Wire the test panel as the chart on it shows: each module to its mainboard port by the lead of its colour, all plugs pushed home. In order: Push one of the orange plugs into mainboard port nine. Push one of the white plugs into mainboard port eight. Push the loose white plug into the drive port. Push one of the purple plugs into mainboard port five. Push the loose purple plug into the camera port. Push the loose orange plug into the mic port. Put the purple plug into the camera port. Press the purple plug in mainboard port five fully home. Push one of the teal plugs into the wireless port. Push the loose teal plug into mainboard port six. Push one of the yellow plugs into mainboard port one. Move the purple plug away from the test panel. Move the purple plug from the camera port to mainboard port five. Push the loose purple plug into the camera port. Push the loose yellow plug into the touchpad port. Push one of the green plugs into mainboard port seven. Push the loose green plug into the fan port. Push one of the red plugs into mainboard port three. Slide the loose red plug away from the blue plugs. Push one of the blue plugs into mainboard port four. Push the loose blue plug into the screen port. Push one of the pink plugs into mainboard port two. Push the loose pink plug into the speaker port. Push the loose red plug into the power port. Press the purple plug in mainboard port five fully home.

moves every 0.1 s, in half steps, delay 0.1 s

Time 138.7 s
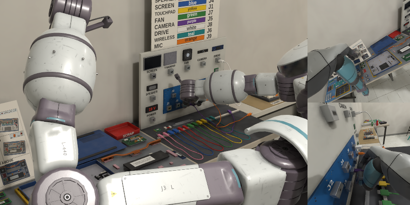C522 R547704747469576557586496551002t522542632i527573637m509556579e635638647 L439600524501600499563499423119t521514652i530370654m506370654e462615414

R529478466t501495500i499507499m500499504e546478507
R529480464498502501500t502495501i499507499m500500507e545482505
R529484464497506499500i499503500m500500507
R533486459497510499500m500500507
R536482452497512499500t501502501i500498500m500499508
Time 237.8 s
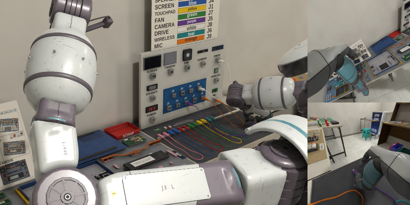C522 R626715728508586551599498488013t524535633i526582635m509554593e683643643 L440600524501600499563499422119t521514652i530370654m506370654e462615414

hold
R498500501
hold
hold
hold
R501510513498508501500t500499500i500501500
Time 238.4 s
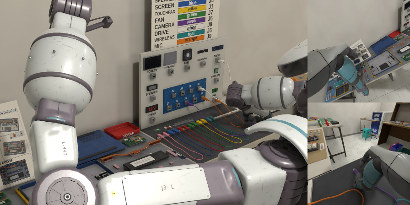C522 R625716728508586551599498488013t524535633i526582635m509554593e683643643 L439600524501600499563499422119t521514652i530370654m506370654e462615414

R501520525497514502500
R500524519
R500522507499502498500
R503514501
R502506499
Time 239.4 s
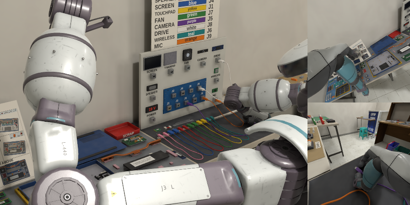C522 R627721731511587549598498481012t525535633i526581635m509554593e679646644 L439600524501600499563499422119t521514652i530370654m506370654e462615414

R499506498t499508498i501493497
Rt499508497i501493497m500500496
Rt500507498i501495498m500500496
Ri501496499m500500496
Rt500504500m500500496
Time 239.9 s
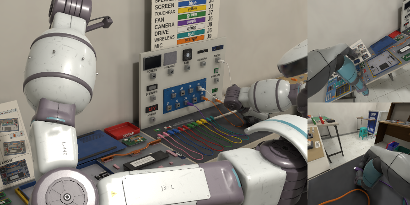C522 R626721731511587549598498481000t525544630i527574633m509554586e678646644 L439600524501600499563499422119t521514652i530370654m506370654e462615414

Rt500504500i501495499m500500496
Rt500505500i501494499m500500496
Rt500505499m500500496
Rt500506499i501493498
Rt500507498m500501498
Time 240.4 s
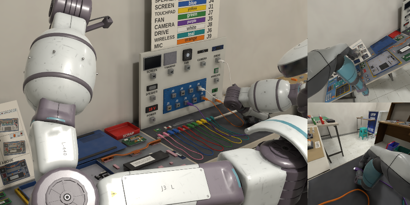C522 R626721730511587549598498481000t525544631i528573634m509554581e678646644 L439600524501600499563499422119t521514652i530370654m506370654e462615414

R501502502i501492497m500502498
R501500502
R500494500e503490501
R502488499
R506480494t501504498i500495497
R510476489t501502499i500497498
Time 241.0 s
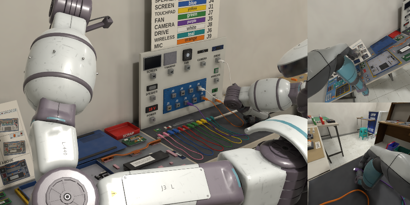C522 R627719730511587549598498481000t524544632i527573635m509556578e680644644 L439600525501600499563499422119t521514652i530370654m506370654e462615414

R510468489500494500500
R508460490500488500500t501502500
R505448490500486500500
R503440489500484500500e538468493
R493432492500480500500t501504498i501496498e534464494
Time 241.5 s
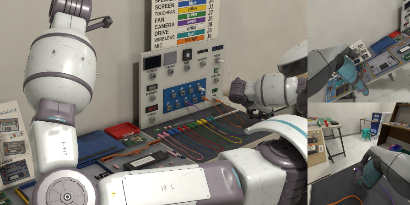C522 R629708727507586550599498490001t525543633i527573635m509556578e689638642 L439600525501600499563499422119t521514652i530370654m506370654e462615414

R482428497498478501500t501505498e525470494
R469424503498476501500t501506498i501495498e515472498
R460428508500476500500t501504499e501476502
R449428512500474500500t500502499i500497498e493474504
R440426517500472500500e485472507
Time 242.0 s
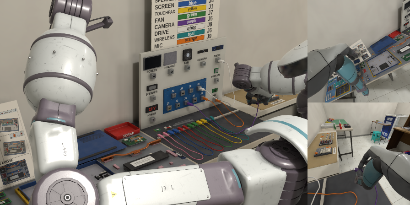C522 R622690727497587549600498510000t525544633i527573635m509556578e693632642 L440600524501600499563499422119t521514652i530370654m506370654e462615414

R437432520500472500500e479476508
R432432523500472500500t501503499e475476508
R429436526502470499500t501504499e468478510
R430440531503472501500t501505498i501496498e470480509
R428446536501472502500i501495498e464480510
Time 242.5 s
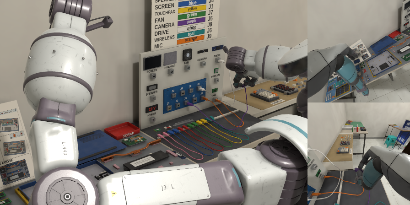C522 R602670734483587546592497538000t525544632i527573634m509556578e684624645 L439600524501600499563499423119t521514652i530370654m506370654e462614414

R430454543501472502500t501506498i501494497e460484510
R431460549501472502500t501507497i501493496e457486510
R436474553501474502500e454492509
R440484555501476502500t501508497i501492496e453494507
R445492557503476501500e453498507
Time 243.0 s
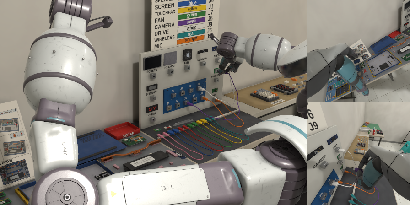C522 R584660745473588540581498558000t525544632i527573634m509556578e674621647 L439600524501600499563499422119t521514652i530370654m506370654e462615414

R453500554503478501500e459500506
R460504550502482503500
R468502543502484503500
R473502537503488501500
R487504522503494501500
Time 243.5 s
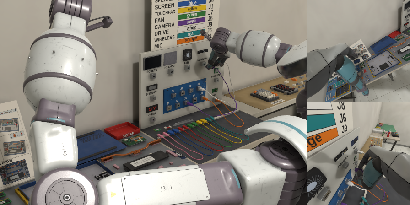C522 R571659758466588534568499573000t524544633i527573635m509556578e662621648 L439600525501600499563499422119t521514652i530370654m506370654e462615414

hold
Rt501506498i501493497
R503500501501500502500t502504499i501495498
Rt501503499i500496498
hold
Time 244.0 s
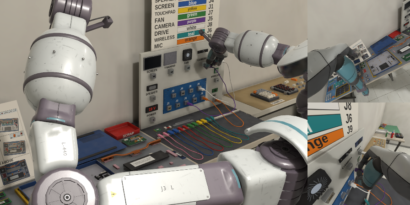C522 R569659761464587534566498575000t525544633i527572635m509556578e659621648 L439600524501600499563499422119t521514652i530370654m506370654e462615414

Ri501496498
R496498500498506501500t501504498i501495497
R494496501499516503500t501505498
R491494501499520503500
R489494502498520504500t501506498i501494497
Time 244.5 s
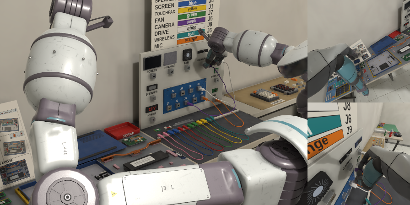C522 R569659761465587535570499571000t525544633i527572635m509556578e657621649 L440600524501600499563499423119t521514652i530370654m506370654e462615414

R491494505499512503500t501507498i501493497
R494498506500504500500t501505498i501495497
R497500507
hold
Rt501506498i501493497
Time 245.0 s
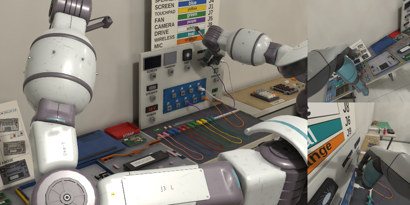C522 R567658763467586538576501564000t525544633i527573635m509556578e650621648 L440600524501600499563499422119t521514652i530370654m506370654e462615414

R499502503
R499504503t502506498
R500504504t502507497i501492496
R500506504t503509496i502491495
Rt503510496i502490495
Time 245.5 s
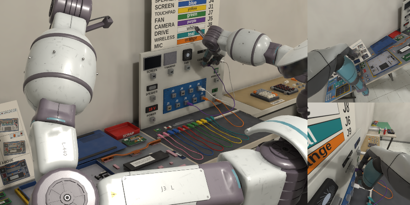C522 R567658763467586538576501564000t524544633i527572635m509556578e650621648 L440600524501600499563499422119t521514652i530370654m506370654e462615414

R499506503t503511495i502489494
Rt502512495
R499506503t502511495
hold
R502506503t502512495e500494500
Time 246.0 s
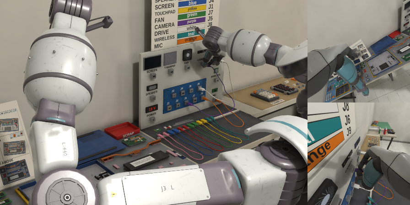C522 R567659763467586538576501564000t525544633i527572635m509556578e651621649 L439600524501600499563499422119t521514652i530370654m506370654e462615414

hold
R500502504t502511495
R499498503t503511495
R496498500t503512495
R493500500
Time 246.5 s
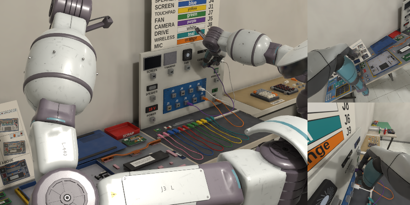C522 R567659763467586538576501565000t524544633i527572635m509556578e651620648 L440600524501600499563499422119t521514652i530370654m506370654e462615414

R492502502
R491500505
R491500505
R493502504500500500500
hold
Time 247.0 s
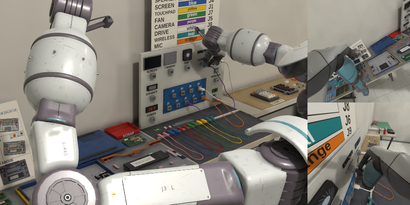C522 R567658764467586538577501564000t523544633i527572635m509556578e650620648 L440600524501600499563499422119t521514652i530370654m506370654e462615414

R494502501
hold
hold
R498500501
R502500499
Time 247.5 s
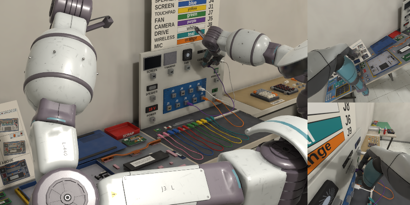C522 R567659764467586538577501564000t524544633i527572635m509556578e649620648 L440600524501600499563499422119t521514652i530370654m506370654e462615414

R502502496
R504502495t504510495i502490494
R505500497t503506497i501493496
Rt502505498i501495498
hold
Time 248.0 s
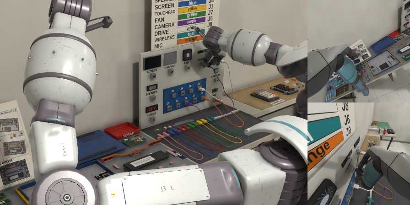C522 R568659763467586538577501564000t526544633i527572635m509556578e651621649 L439600524501600499563499423119t521514652i530370654m506370654e462615414

hold
Ri501495497
hold
hold
R498498501499496498500
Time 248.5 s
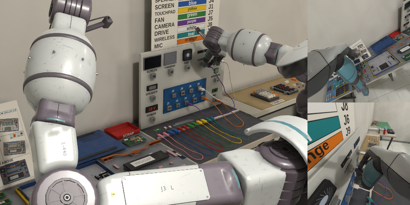C522 R568659763467586538577501564000t526544634i527572635m509556578e651621649 L439600524501600499563499422119t521514652i530370654m506370654e462615414

R496494500495488496500
R495492499495488496500
R496494500497494499500
R497500502
R498502504
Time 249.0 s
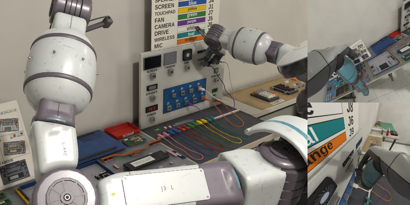C522 R567658763466588533572501569000t526544634i527572635m509556578e651620648 L440600525501600499563499422119t521514652i530370654m506370654e462615414

Rt500506497
Rt501507496i501494497
R499504503t501509496i501492496
Rt501510495i502491495
R499504503t501511495i502490495
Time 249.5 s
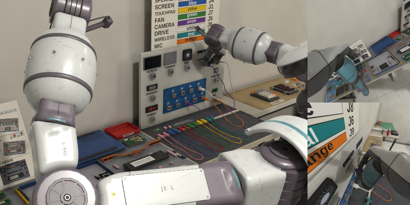C522 R567658763466588533572502569000t526544634i527572635m509556578e651620648 L440600524501600499563499422119t521514652i530370654m506370654e462615414

R499504503t501512494i502489494
R499504503t502512494
R499504503
hold
hold
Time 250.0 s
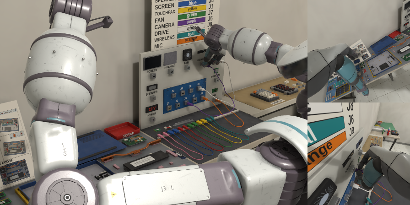C522 R567658764466588533572502569000t525544634i527572635m509556578e651620648 L439600524501600499563499422119t521514652i530370654m506370654e462615414

R497500502
R496500500
R496500500
R495500503
hold
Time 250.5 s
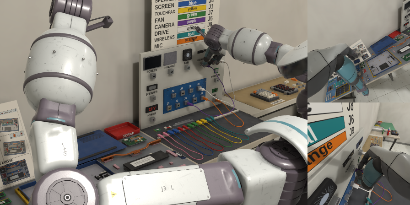C522 R567658764466588533572502569000t525544634i527572635m509556578e651620648 L440600524501600499563499422119t521514652i530370654m506370654e462615414

hold
hold
hold
hold
hold
R498500501t502511494i502491495
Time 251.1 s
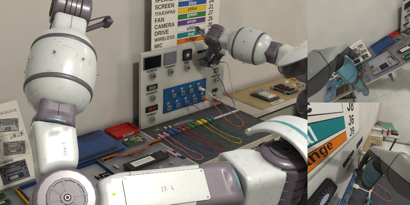C522 R567658764466588533572502569000t525544634i527572635m509556578e650620648 L440600524501600499563499422119t521514652i530370654m506370654e462615414

R502500499t502509495i502492496
R506500494i501493497
R511500487500498500500t501507497i501494498
R520500476500494500500t500504498i500497499
R530500468500490500500t500503499i500498499m500499501e566498497
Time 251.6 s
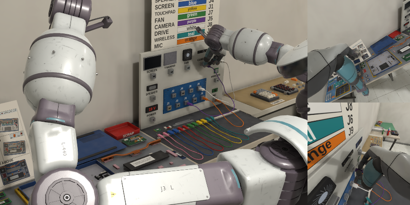C522 R568658762466588533572501570000t526544633i527572635m509556578e653621649 L439600525501600499563499423119t521514652i530370654m506370654e462615414

R541504463500486500500t500503498i500497498m500499502e583500494
R547506458498484501500e590504490
R554514453498482501500t500504498i501496498m500501500e598508485
R559518455498480501500m500500499e604508479
R567536457497476499500t501506497i501495497m500500499e606516473
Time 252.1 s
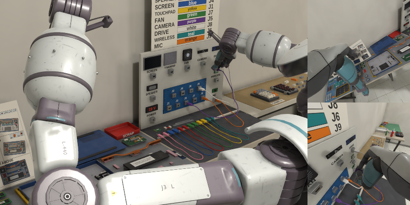C522 R579659752462588529562501578000t526544633i527572635m509556580e676621646 L439600525501600499563499422119t521514652i530370654m506370654e462614414

R570538462498476501500e604516467
R574544472498476501500 Le501498497
R578560478498474501500t500507497i501494498
R575570489498472501500
R569572502498472501500e566512467
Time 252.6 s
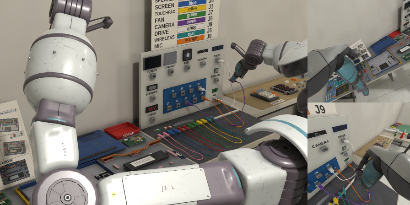C522 R598672742457588520544501590000t526544633i527572635m509556579e703627638 L440601524501600499563499422119t521514652i530370654m506370654e462615414

R566578516498474501500e549510473
R560580526499474503500e532516480
R550580535499474503500e510516494
R541582545500474500500e494518501
R527578552500476500500e472524515
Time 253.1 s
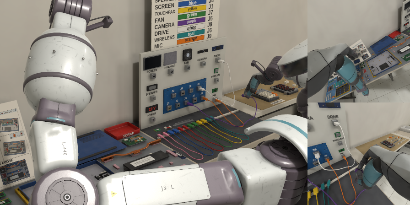C522 R615694747453588506517502598000t525544633i527572636m509556579e712631633 L440600524501600499563499422119t521514652i530370654m506370654e462615414

R514572557501478502500e455528523
R499566559501478502500
R487556559503480501500
R474544553502482499500
R464534545502484499500
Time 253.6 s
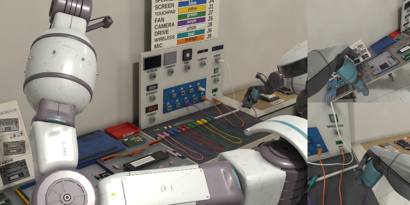C522 R615712762452588496496503600000t525544633i527572636m509556579e695641640 L440600525500600499563499422119t521514652i530370654m506370654e462615414

R457524533502486499500
R460516522503490501500
R477506512
R495502503t501505498i501495497
Rt501503499i501497498
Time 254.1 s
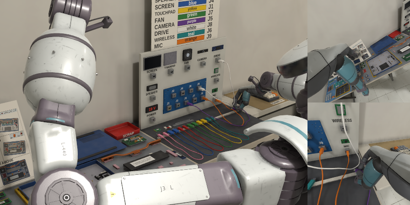C522 R607716768453588491486502599000t525544633i527572636m509556579e681647643 L439600525501600499563499422119t521514652i530370654m506370654e462615414

R500500500500500500500i500497498m500500501
Rm500500502
Rm500499503
hold
R501502502
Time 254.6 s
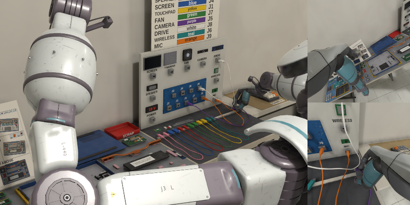C522 R607716768453588492486502599000t526544634i527572635m509555581e680647643 L439600525501600499563499422119t521514652i530370654m506370654e462615414

R498508504t499502499i500498499m500500502
R493514504
R494514501m500500502
R498510501
R502508499t500502499m500500501
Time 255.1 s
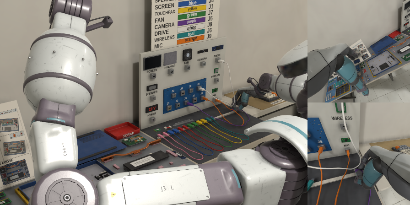C522 R606718769453588492486502599000t525544634i527572635m509555584e678648644 L439600525501600499563499422119t521514652i530370654m506370654e462615414

R503510501
R503512501
R504512500
R504512500t499503499
R504514500m500500499
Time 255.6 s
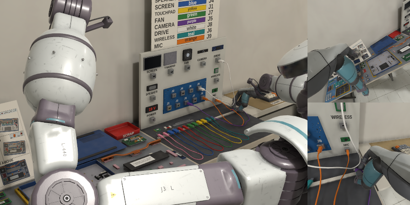C522 R606719769453588492486502599000t526544633i527572635m509555585e678649644 L439600524501600499563499423119t521514652i530370654m506370654e462615414

hold
hold
hold
R500504500t499503499i501496498m500500499
R498500501t499506498i501494497m500500498
R498496501i501493497m500501497
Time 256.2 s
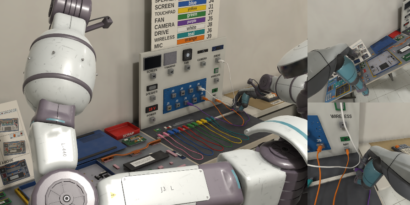C522 R606719769453588492486502599000t526544633i527572635m509555583e678649644 L439600524501600499563499422119t521514652i530370654m506370654e462615414

R500492500m500501497
R500494500500506500500i501494497m500501497
R502496499500514500500t500503499i501496498e517478501
R502498496500520500500m500499500
R502498496500522500500
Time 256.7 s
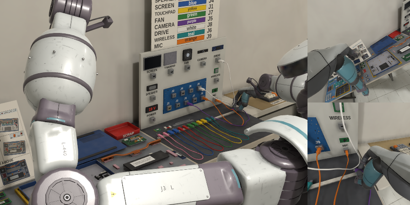C522 R606718769453588495493502600000t525544633i527572635m509556579e682645644 L439600525501600499563499422119t521514652i530370654m506370654e462615414

R500500496500526500500m500500502
R501498497500528500500t500504498m500500501
R502500496500530500500i501495497m500501499
R502500496499532498500t501505498i501494497
R502498496501534497500t501506498
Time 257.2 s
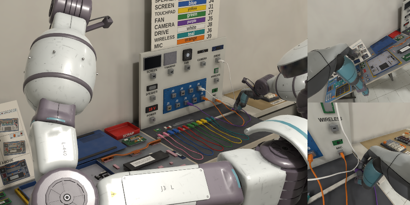C522 R607718768452588506516502599000t525544633i527572635m509555580e686640643 L439600525501600499563499422119t521514652i530370654m506370654e462615414

R502500496502536499500t501507497i501493496
R501500497500536500500
R501502497500534500500e486492504
R501502497500534500500
R501502497499534498500
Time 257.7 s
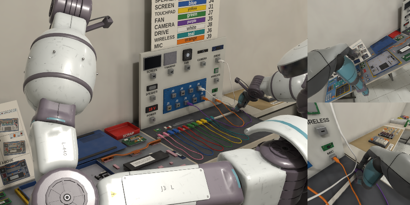C522 R608718768457588522547501588000t525544633i527572635m509556579e685637644 L439600525501600499563499422119t521514652i530370654m506370654e462615414

R500502496499532498500
R498502497499530498500
R501502497499528498500
R498502497499526498500
R498504497500522500500
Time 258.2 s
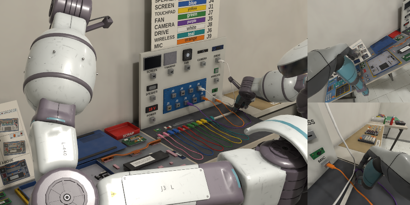C522 R609718768466588533571501571000t525544633i527572635m509556579e679638645 L439600525501600499563499422119t521514652i530370654m506370654e462615414

R499504498500516500500
R500506500499510498500t501506498i501494498m500500499
R500508500t501504499i501497499
Rt500501499i500499499m499500500
Rt500499500i500501500m500500501
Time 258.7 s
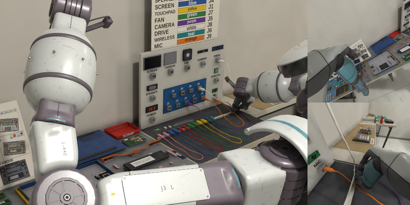C522 R609719768471588538579500561000t525544634i527572635m509556578e674639646 L439600524501600499563499422119t521514652i530370654m506370654e462615414

hold
Rt500499500i500501500
R500504500t500499500i500502500
R500502500501500502500t500498500
R501504497502498508500e515496498
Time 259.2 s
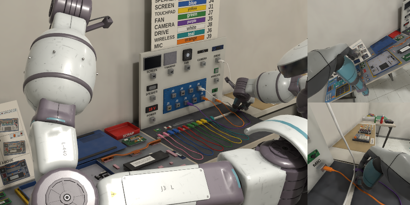C522 R609719768471588537579500561002t525542633i527574635m509556579e674640646 L439600524501600499563499422119t521514652i530370654m506370654e462615414

R501506497506498513500t500499500i499501500
R502504499505498511500
Rm500499504
R500500500501500502500i500500501
hold
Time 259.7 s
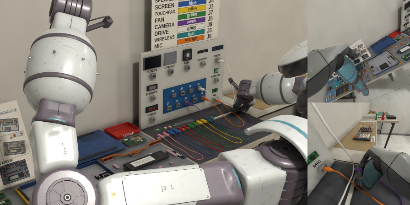C522 R609720767464584540578504562004t525541633i527575634m509555582e678640645 L440600524501600499563499422119t521514652i530370654m506370654e462615414

hold
hold
R500502500
R502504499t500502500i500499501m500499510
Rt499505500i500496501
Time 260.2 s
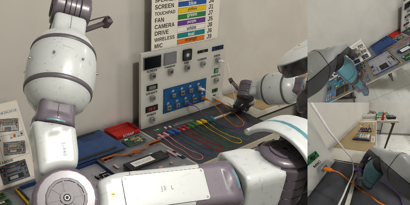C522 R609720767464584540578504562004t525541633i527575635m509555583e678640645 L439600524501600499563499422119t521514652i530370654m506370654e462615414

Ri500496500
Rt500502499i500498499
Rt501507496i501493496m500500497
Rt502512494i502489494m500499496
Rt502513494i502488494m500499496
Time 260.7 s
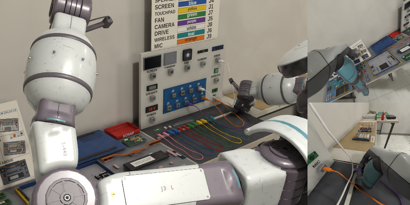C522 R609720767464584540578504562000t524544633i527573635m509554592e679640645 L439600524501600499563499422119t521514652i530370654m506370654e462615414

Rm500500496
Rm500500496
Rm500500496
Rm500500496
hold
